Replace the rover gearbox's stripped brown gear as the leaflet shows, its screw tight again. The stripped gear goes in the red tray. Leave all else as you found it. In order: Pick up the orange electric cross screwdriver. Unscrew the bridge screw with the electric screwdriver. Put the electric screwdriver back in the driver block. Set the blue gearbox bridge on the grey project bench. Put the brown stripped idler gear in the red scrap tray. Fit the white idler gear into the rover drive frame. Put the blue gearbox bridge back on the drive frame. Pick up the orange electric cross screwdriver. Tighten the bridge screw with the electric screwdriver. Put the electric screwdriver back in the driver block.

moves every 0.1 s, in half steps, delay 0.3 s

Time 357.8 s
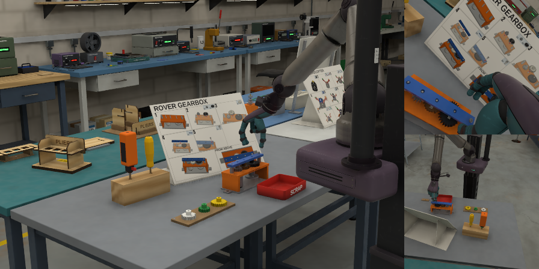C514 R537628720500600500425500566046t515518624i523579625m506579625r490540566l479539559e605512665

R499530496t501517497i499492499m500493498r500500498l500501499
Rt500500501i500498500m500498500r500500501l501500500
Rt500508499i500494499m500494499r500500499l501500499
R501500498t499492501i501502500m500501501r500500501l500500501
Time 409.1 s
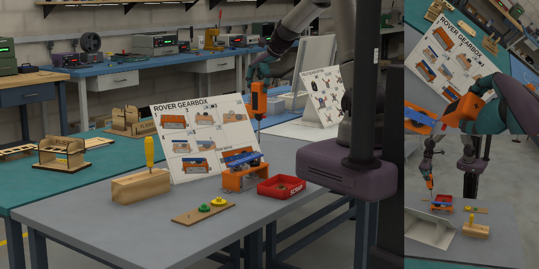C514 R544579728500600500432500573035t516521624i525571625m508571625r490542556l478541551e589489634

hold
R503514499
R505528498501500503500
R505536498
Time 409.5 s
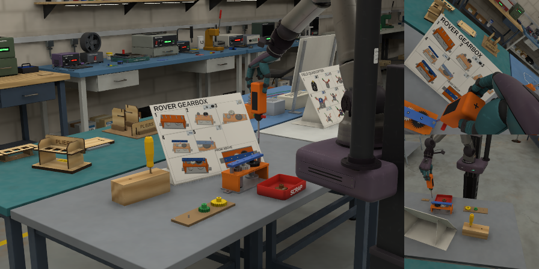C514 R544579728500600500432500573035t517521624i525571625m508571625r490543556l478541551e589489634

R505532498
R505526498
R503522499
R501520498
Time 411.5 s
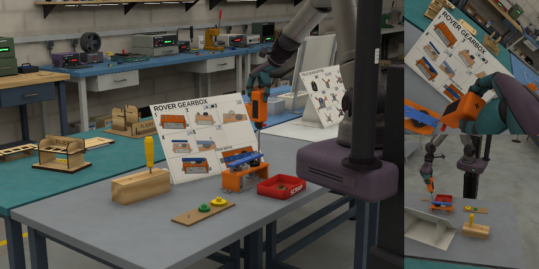C514 R544587729499600501432498573035t516521624i524571625m508571625r490543556l478541551e590491638

hold
hold
R503524497
hold
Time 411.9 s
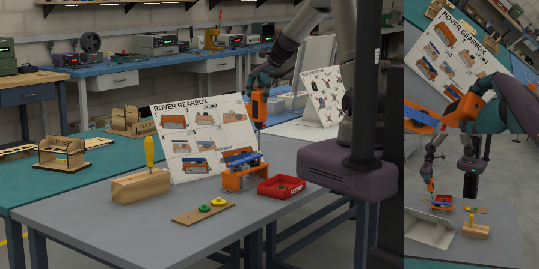C514 R544587729499600501432499573035t516521624i524571625m508571625r490543556l478541551e590491638

hold
hold
hold
hold
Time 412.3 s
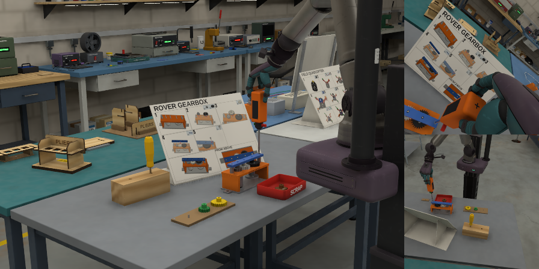C514 R544587729499600501432498573035t516521624i524571625m508571625r490543556l478541551e590491638

R501522496
hold
R502524494
hold
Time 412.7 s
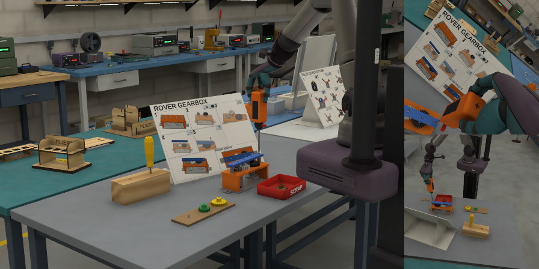C514 R544587729499600501432499573035t515521624i524571625m508571625r490543556l478541551e590491639

hold
hold
hold
hold
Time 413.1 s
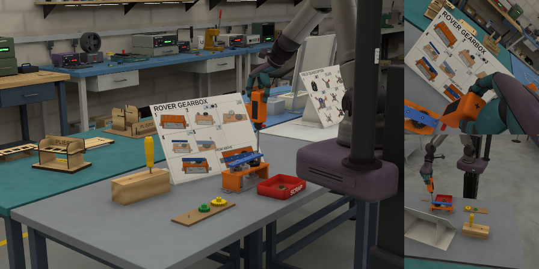C514 R544587729499600501432498573035t515521624i524571625m508571625r490543556l478541551e590491638

hold
hold
hold
hold
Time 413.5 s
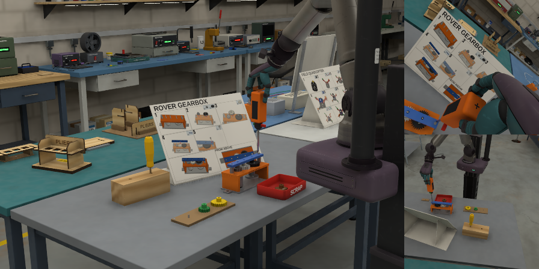C514 R544587729499600502432498573035t515521624i524571625m508571625r490543556l478541551e590491638

hold
hold
hold
hold
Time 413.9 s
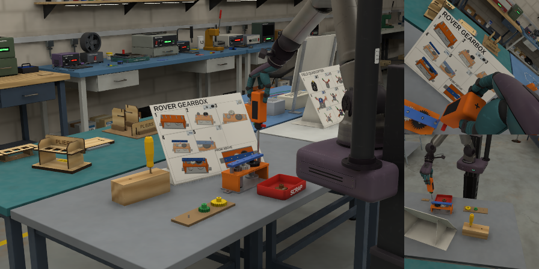C514 R544587728499600501432498573035t515521624i524571625m508571625r490543556l478541551e590491638

hold
hold
R503524497
hold
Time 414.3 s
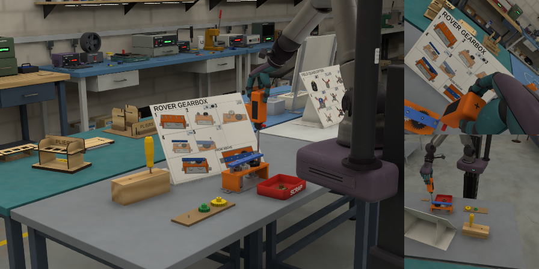C514 R544587728499600501432498573035t515521624i524571625m508571625r490543556l478541551e590491638

hold
hold
hold
hold
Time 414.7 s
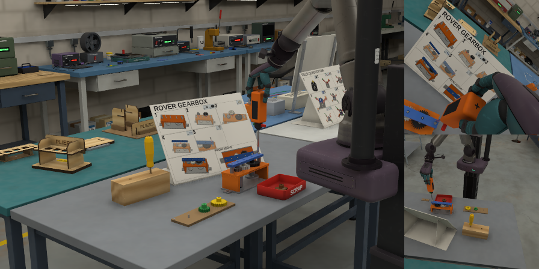C514 R544587729499600501432498573035t515521624i524571625m508571625r490543556l478541551e590491639

hold
hold
hold
hold
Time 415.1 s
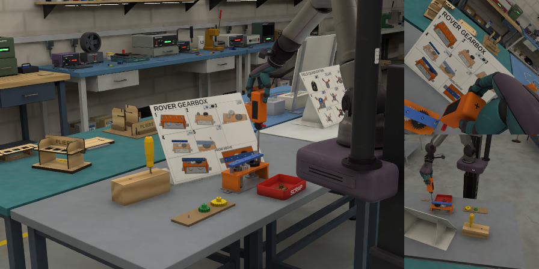C514 R544587729499600501432498573035t515521624i524571625m508571625r490543556l478541551e590491639

hold
hold
hold
hold
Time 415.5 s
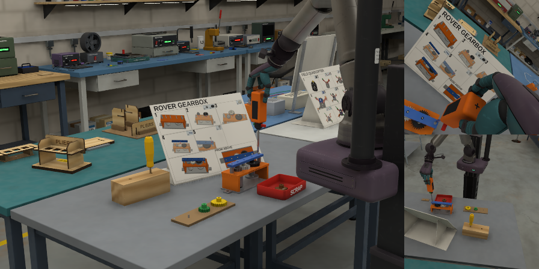C514 R544587729499600501432498573035t515521624i524571625m508571625r490543556l478541551e590491639

hold
hold
hold
hold
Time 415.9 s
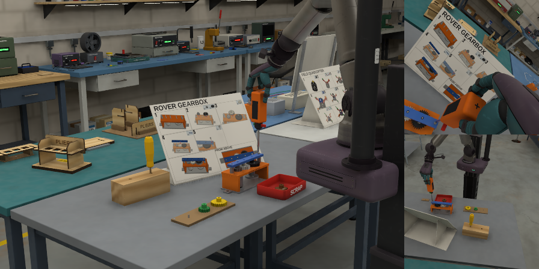C514 R544587729499600501432498573035t515521624i524571625m508571625r490543556l478541551e590491639

hold
hold
hold
hold
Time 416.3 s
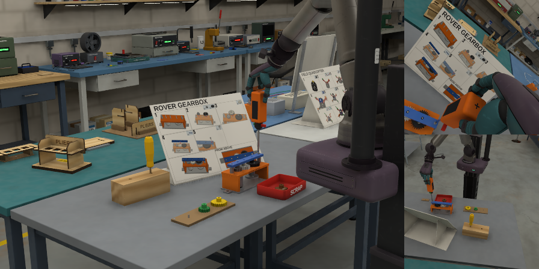C514 R544587729499600501432498573035t515521624i524571625m508571625r490543556l478541551e590491639

hold
hold
hold
hold
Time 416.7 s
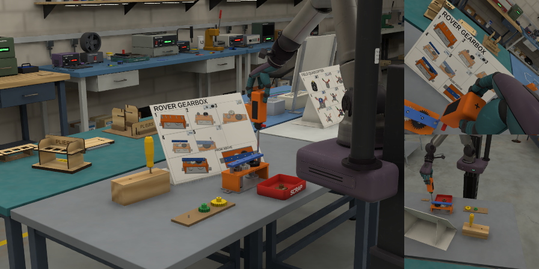C514 R544587729499600501432498573035t515521624i524571625m508571625r490543556l478541551e590491639

hold
hold
hold
hold
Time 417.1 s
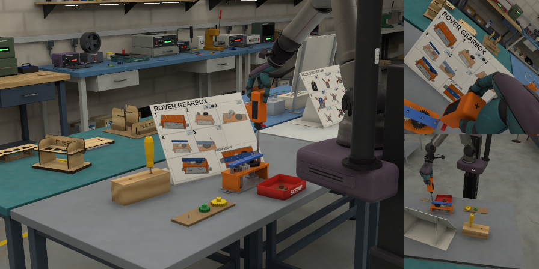C514 R544587729499600501432498573035t515521624i524571625m508571625r490543556l478541551e590491639

hold
hold
hold
hold
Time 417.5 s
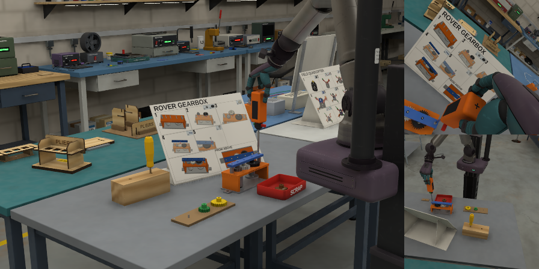C514 R544587729499600501432498573035t515521624i524571625m508571625r490543556l478541551e590491639

hold
hold
hold
hold
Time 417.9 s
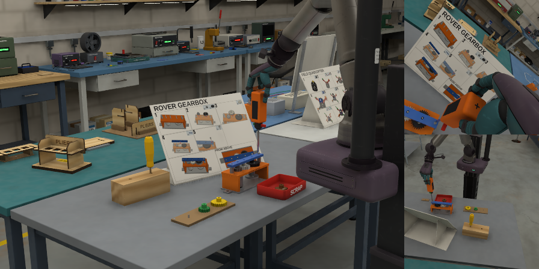C514 R544587729499600501432498573035t515521624i524571625m508571625r490543556l478541551e590491639

R503518497
R503512497
R503506497
R504498495
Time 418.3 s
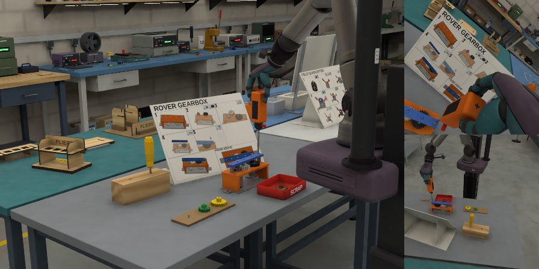C514 R544587729499600501432498573035t515521624i524571625m508571625r490543556l478541551e590491638

R504492495
R503488497
R503486497
R503484499500500500500
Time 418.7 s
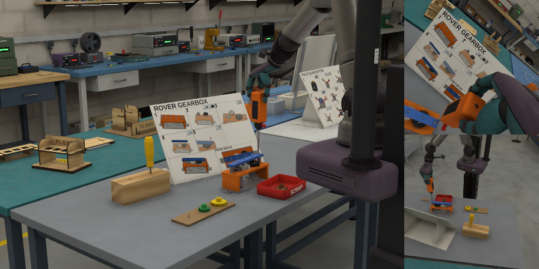C514 R544587728499600501432499573035t516521624i524571625m508571625r490543556l478541551e590491638

R501486496
R501488498
R501484498
R501476498
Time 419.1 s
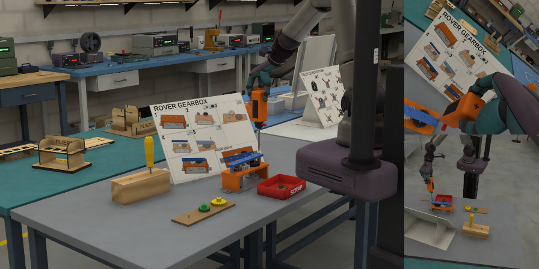C514 R544586728499600500432499573035t516521624i524571625m508571625r490543556l478541551e590491637

R501472498
R501470498
R503478499
hold
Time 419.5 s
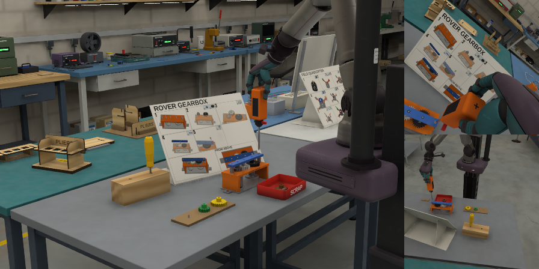C514 R544583728499600500431499573035t516521624i524571625m508571625r490543556l478541551e590490636

R503492497
hold
hold
hold
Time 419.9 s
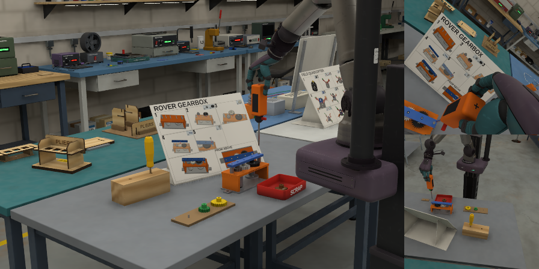C514 R544581728499600500431499573035t516521624i524571625m508571625r490543556l478541551e590490635

R501512498
R503524499
R503532499
R503532499
R501526498
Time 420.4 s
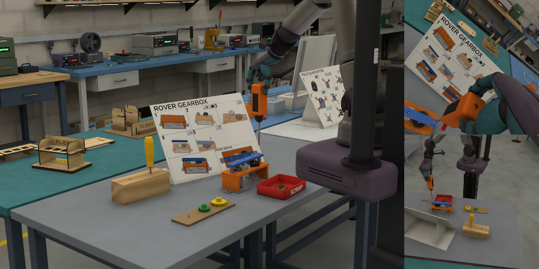C514 R544581728499600500431499573035t516521624i524571625m508571625r490543556l478541551e590490635

R501522498
R501518498
R503518499
R503518499t503543483
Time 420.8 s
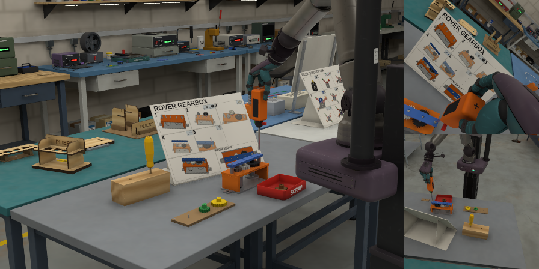C514 R544587728499600500431500573035t516521624i524571625m508571625r490543556l478541551e590491638

R503520497
hold
hold
Rt509542483m497476491
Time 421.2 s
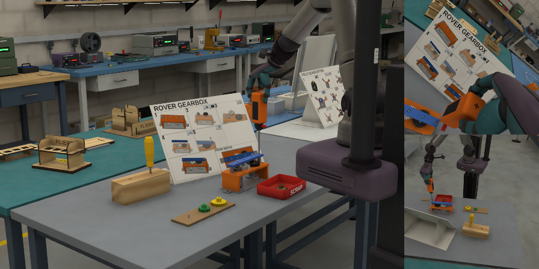C514 R544588728499600501432499573035t515521624i524571625m508571625r490543556l478541551e590491639

hold
Rt516542483
hold
Rt522544483i497483495
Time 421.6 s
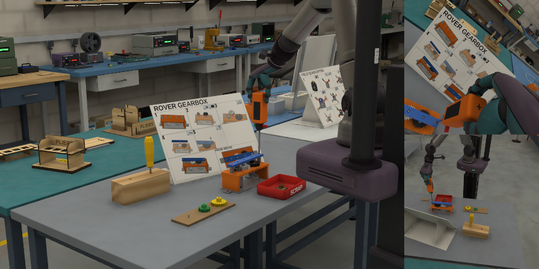C514 R544588729499600501431499573034t506521623i525568625m507573625r490543556l478541551e590491639

hold
Rt526545482i497486495
Rt527545482i497485495m498475491
Rt528545481m498475490
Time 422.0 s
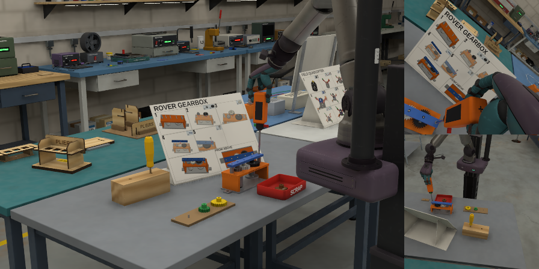C514 R544588728499600501430498571033t501521622i524565624m507572625r490543556l478541551e591492639

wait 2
R501510496497490497500
R501506496499478497500e507508517
R501500496498466499500t527545481i496483494
R501494496498462499500
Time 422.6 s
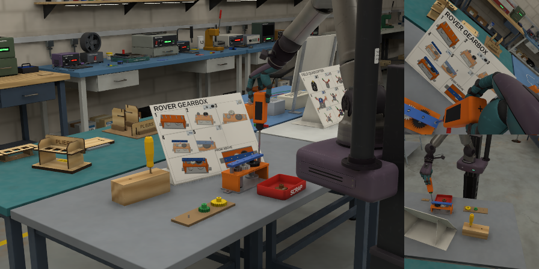C514 R544588729499600501430498571033t502520623i524566624m509572625r490543556l478541551e591492639

R501488496498462499500
R501484496498468499500
R501482496500474500500
R501480496500480500500
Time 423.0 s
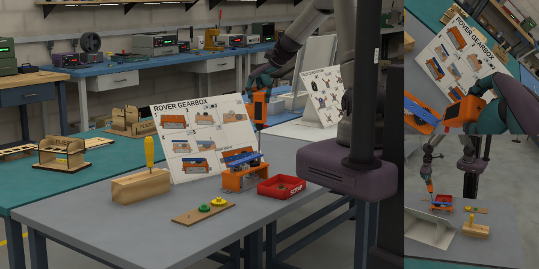C514 R544588729499600500418499557035t509519624i523568625m508571625r490543556l478541551e594493643

R501478496502482501500
R501476496502486501500t515546480i498479493m498478491
R499470496502490501500t503544482m499479491
R499460496
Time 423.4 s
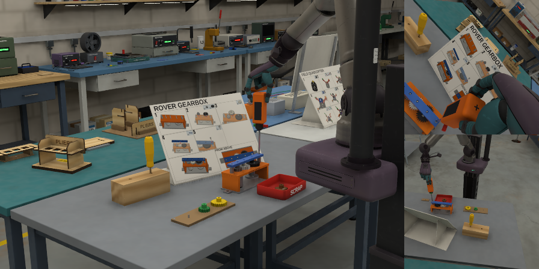C514 R544588728500600499410500543036t516519624i523569625m507570625r490543556l478541551e596495646

R496444494500500500500
R487454487498502499500
R461462478498506499500
R435468463498510499500
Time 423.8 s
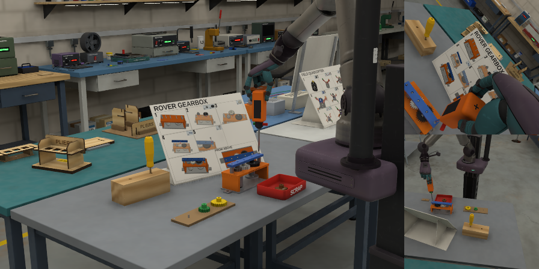C514 R544583728499600501407499537035t516520624i523570626m507570625r490543556l478541551e596494644

R408474443498512499500
R389476430500514500500
R377478426500514500500t505544482m498479491
R374480425500514500500
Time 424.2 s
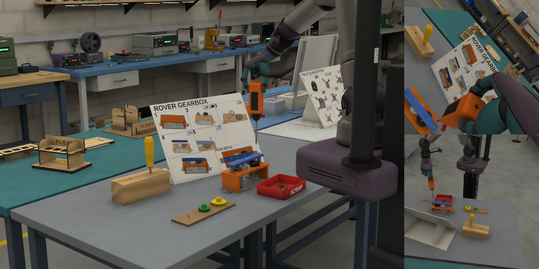C514 R536577724500600500409500541035t516520624i523570626m507570625r490543556l478541551e593492640

R374480425500514500500
R374480425502514501500
R373478425502516501500
R374480423502516501500
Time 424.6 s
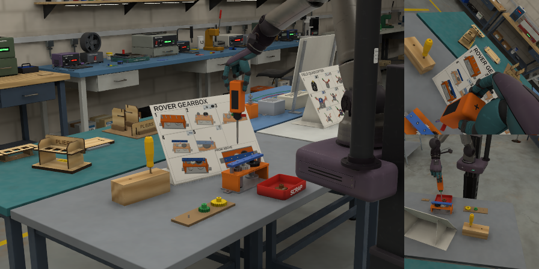C514 R517575713500600499412500548035t516520624i523570626m507570625r490543556l478541551e586489633

R373480425500516500500
R373480425499516502500
R373480425499514502500
R371484426500514500500
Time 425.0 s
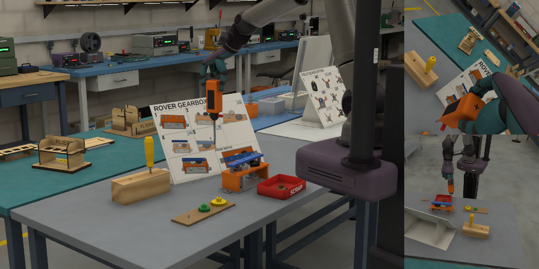C514 R499572703500600500416500554035t516520624i523570626m506570625r490543556l478541551e577489628

R369490432502516501500
R366502441502516501500
R366516454502516501500e392550476
R366532465500516500500
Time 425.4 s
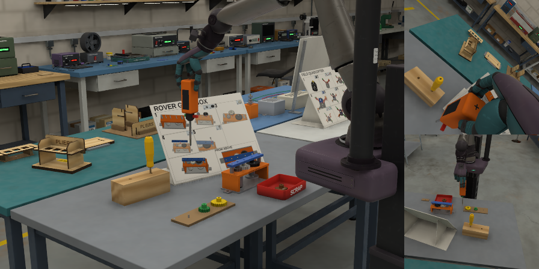C514 R477570691500600499421500561035t516520624i523570626m506570625r490543556l478541551e566491623

R367544475500516500500
R370554483499516502500
R381556491501514503500t506544482
R398556495501512503500
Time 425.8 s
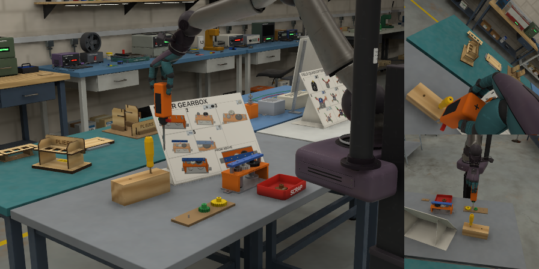C514 R455574685500600500426501568035t516520624i523570626m506570625r490543556l478541551e549500620

R427552496
R454548497502506501500
R480532497
hold
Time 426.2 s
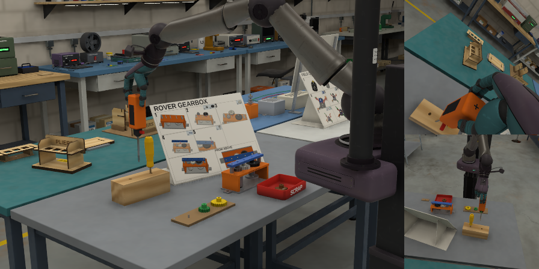C514 R438583684500600500431500573035t519520624i523570626m506569625r490543556l478541551e534513621

R501504498
R503498499499500502500
Rt502544482
hold
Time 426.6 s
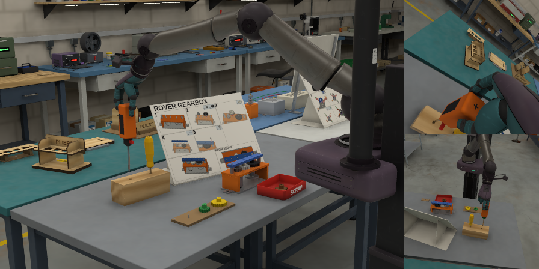C514 R435588684500600500432500574035t519520624i523570626m506569625r490543556l478541551e531517621

hold
hold
R504494499
R506494500
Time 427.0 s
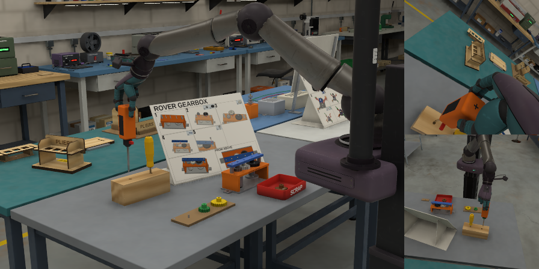C514 R435588684500600500432500574035t519520624i523570626m506569625r490543556l478541551e531517621

hold
hold
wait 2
R504508501503492499500
R502520501503484497500t501544482
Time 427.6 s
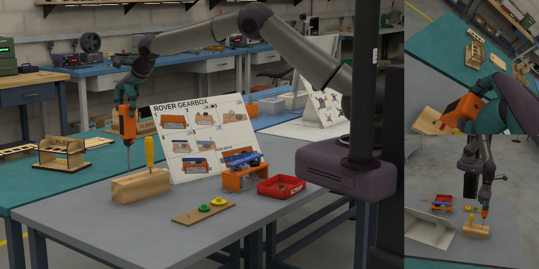C514 R435588684499600500432500574035t518520624i523570626m506569625r490543556l478541551e531517621

R504534501
R504540499501490498500
R503548499
R503554497
R503562499
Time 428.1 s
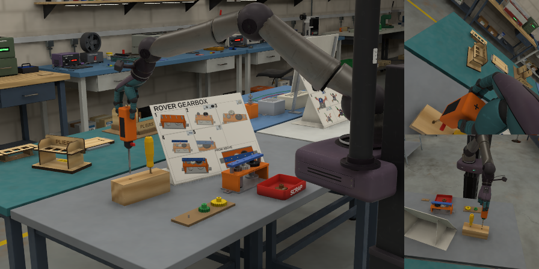C514 R435592684501600501428500569035t517520624i523570626m506570625r490543556l478541551e531518623

R504566499
R504560499
R504552499
R504536499
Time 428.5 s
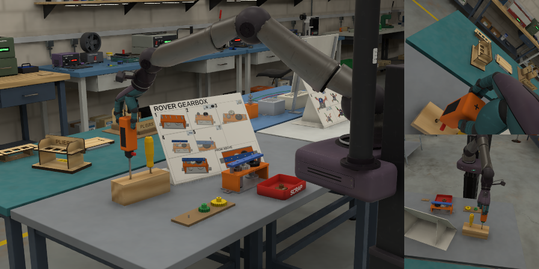C514 R435600684501600501427500568035t517520624i523570626m506570625r490543556l478541551e529521624

R504526499
hold
hold
R503498499
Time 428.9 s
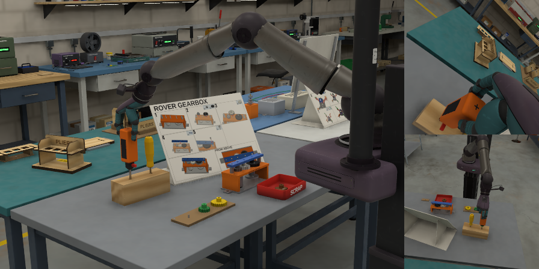C514 R435609684501600501427500568035t517520624i523570626m506570625r490543556l478541551e527524624

hold
hold
hold
Rt502534490i499483495m499484494
R504492499t500512498i500494499m500494498
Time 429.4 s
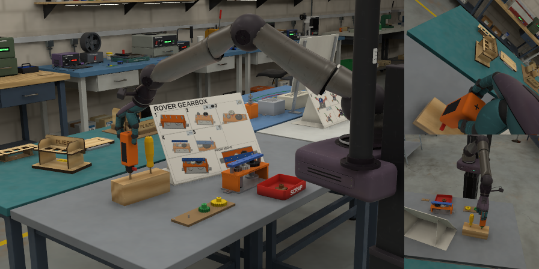C514 R435610684501600501427500568035t517520624i523570626m506570625r490543556l478541551e527524624

R504478499t500499500i500501500m500501500
R504458499t500498500i499504500m500503500
R503428499t500496499i499505500m500505500
R508408496t499486499i500517500m500517500r500498504l500499504
R528402486t499485500i501516500m500517500r500499504l500499503
R553404474t499491500r500498507l501498505
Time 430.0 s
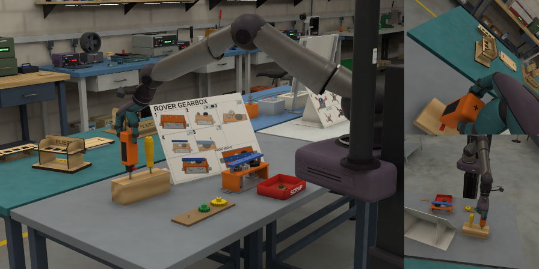C514 R435607684501600501427500568041t517516625i523573626m506572626r490543556l478541551e528522624

R582426458t499498500l501500503
R598450449m500501500r500500504l500500503
R597474451t500501500r500500502l500500503
R584486459t500501500r500500502l500500502
